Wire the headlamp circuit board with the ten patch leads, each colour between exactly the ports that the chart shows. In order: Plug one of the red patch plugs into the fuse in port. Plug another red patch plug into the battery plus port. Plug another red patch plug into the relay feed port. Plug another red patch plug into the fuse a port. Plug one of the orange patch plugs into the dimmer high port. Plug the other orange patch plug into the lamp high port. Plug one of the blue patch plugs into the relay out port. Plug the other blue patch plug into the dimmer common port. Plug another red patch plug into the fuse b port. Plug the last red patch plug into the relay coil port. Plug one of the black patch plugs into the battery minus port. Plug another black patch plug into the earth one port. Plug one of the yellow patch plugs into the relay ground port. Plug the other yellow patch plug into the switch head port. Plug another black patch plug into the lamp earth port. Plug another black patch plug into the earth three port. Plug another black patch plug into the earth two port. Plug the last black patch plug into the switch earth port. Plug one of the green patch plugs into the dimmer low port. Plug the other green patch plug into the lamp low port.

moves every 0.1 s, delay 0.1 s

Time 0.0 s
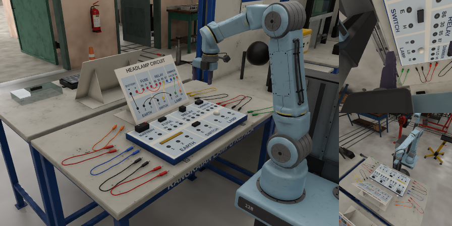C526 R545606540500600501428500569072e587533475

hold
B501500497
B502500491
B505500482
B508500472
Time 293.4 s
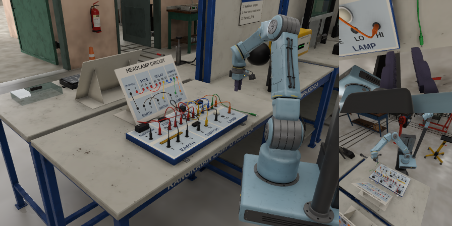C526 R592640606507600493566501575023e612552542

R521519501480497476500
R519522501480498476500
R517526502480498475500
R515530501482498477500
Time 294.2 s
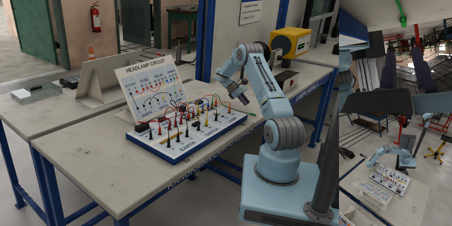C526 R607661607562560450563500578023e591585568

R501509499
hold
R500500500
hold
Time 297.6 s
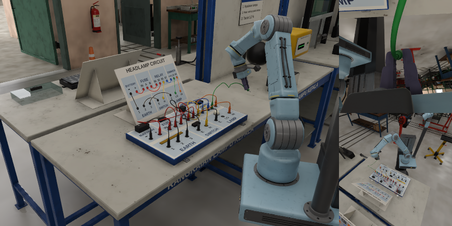C526 R600633597530593481552500585010e606550540

R469495489514495525500
R469501489513495526500
R471506489512495526500e520491479
R473513490511495525500e523497488
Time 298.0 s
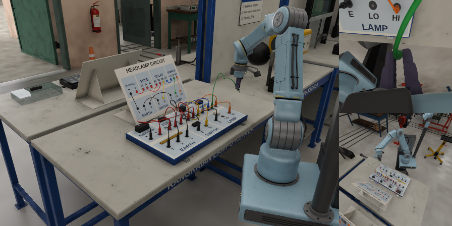C526 R587632592494600502544501590010e612541525

R474518490511496524500e526502497
R476525491510496524500
R479531492509496522500
R485535495507497518500
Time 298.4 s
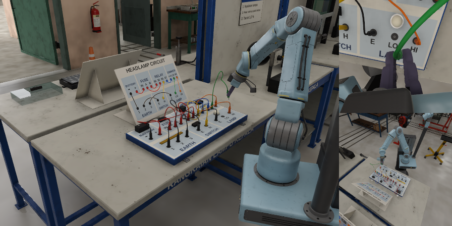C526 R576641587460590515536501593010e624542524

R490535496505498513500
R494530497502499508500
R497523498
R499513500
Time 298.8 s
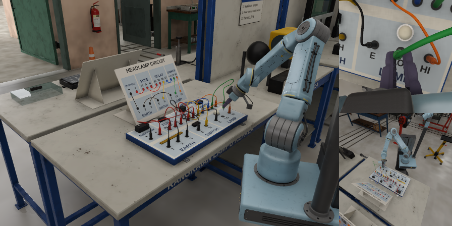C526 R571655585445581518533501594010e640554536

hold
hold
hold
hold
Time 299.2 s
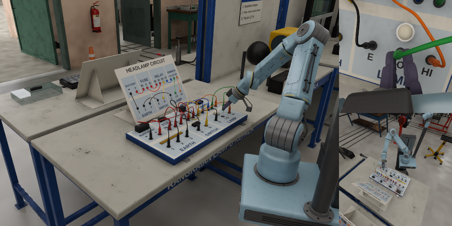C526 R571657586445581518533501594010e641557538

hold
hold
R500502499
R501506498
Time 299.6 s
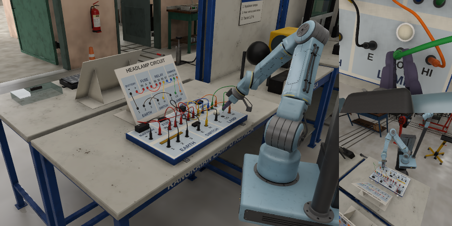C526 R571657586445581518533501594010e641557538

R501511499
R500514500
R499513500
R500509500
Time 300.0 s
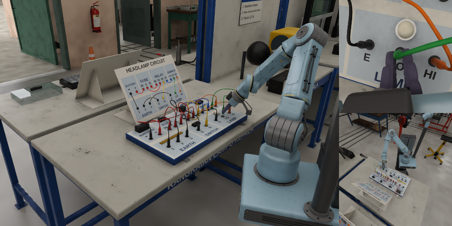C526 R571662585445581518533502594010e642560541

hold
hold
hold
hold
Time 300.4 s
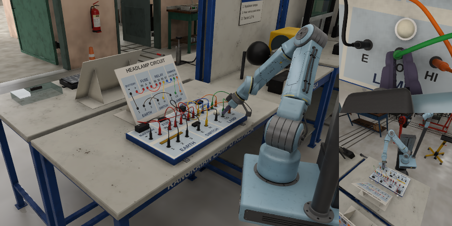C526 R571663585445581518533501594010e643561542

R500506500
R500509500
R501510500
R501511500
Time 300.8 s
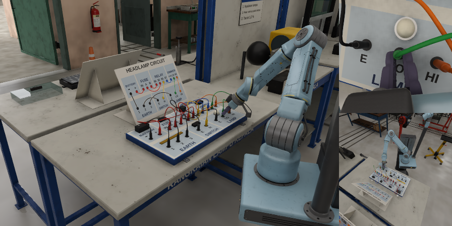C526 R571664585444581519533501594010e643562543

R500510500
R500506500
R500504500
R500501500
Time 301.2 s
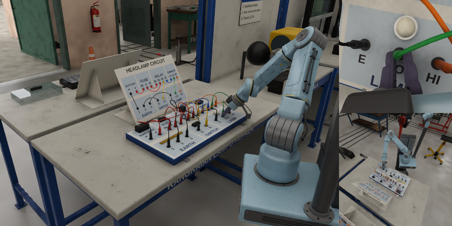C526 R571666585444581519533501594010e644564544

hold
hold
R500500500500500500500
hold
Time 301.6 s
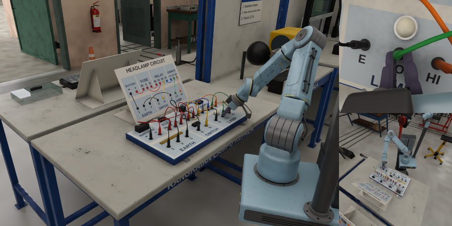C526 R571666585444581518533501594010e643563544

hold
hold
R500500500500500500510
R500500500500500500507
hold
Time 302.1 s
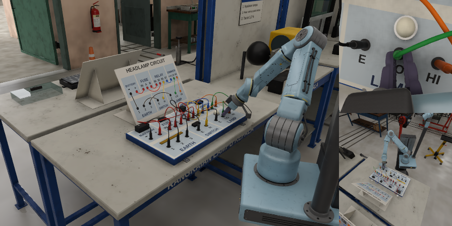C526 R571666585444581519533501594012e644563544

hold
hold
R501498499
R502496497500500499500
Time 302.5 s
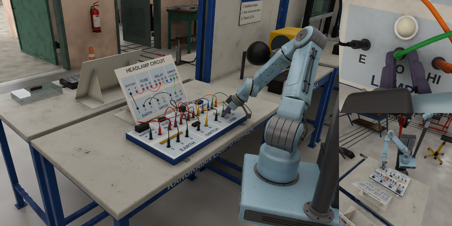C526 R571665585444581518533501594018e644563544

R505491496
R508484496
R512472496
R512462495500500500506
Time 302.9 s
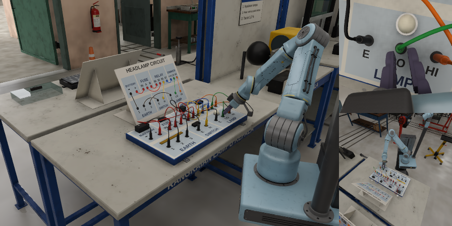C526 R573661584445582519533501594018e644559540

R510455496
R508452498
R505456499
R503461500
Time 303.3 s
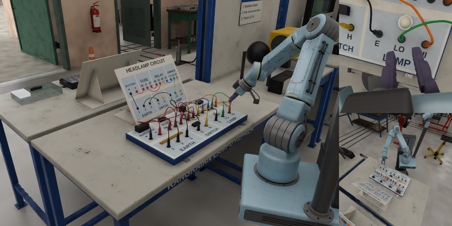C526 R578643582446582519534501594024e644548523

R501470500
R500479500
R500488500
hold
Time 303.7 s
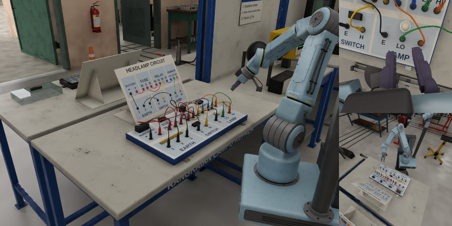C526 R579629582446582519534501594024e640542513

hold
R500500501
hold
hold
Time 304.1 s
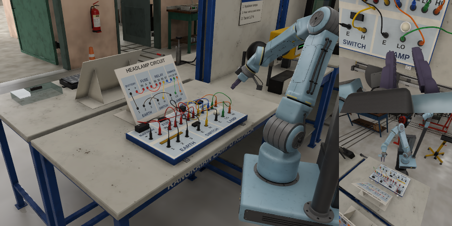C526 R579628582446582518534501594024e640542512

hold
hold
hold
hold
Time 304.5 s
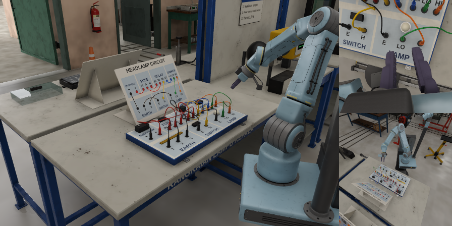C526 R579628582446582518534501594024e640542512

hold
hold
hold
hold
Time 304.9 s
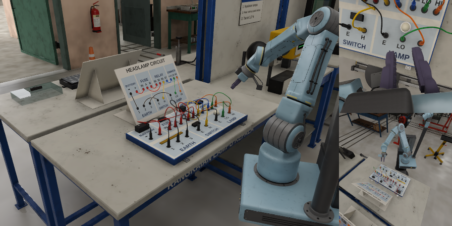C526 R579628582446582518534501594024e640542512

done
